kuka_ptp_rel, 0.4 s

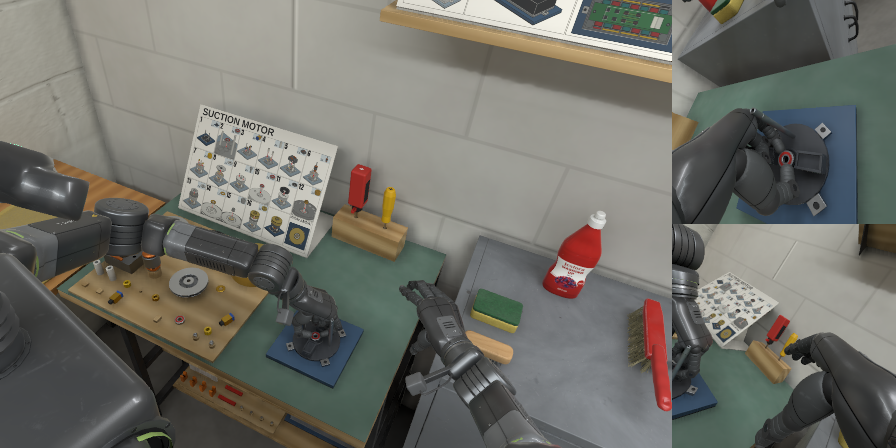R joints 95 53 -128 86 -135 -30 -135, 558 -184 152, 33 56 -76, 49 59 64, 96, tips 15 -12 123, 21 106 124, 4 106 125, -13 107 122, -28 104 102. L joints 64 23 -83 91 50 -56 31, 480 -15 24, -7 2 -100, -74 67 7, 7, tips 18 -31 107, 18 -62 108, 7 -45 63, -10 -42 56, -22 -42 51. Torso joints 319. Base. Camera -17 -388 868, 63 44 -64, 62 -79 7

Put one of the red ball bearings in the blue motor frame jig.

L: PTP_REL {A1 -0.51, A2 -0.25, A3 0.03, A4 -0.92, A5 0.45, A6 0.42, A7 -0.33}
L: GRIP(0.0)
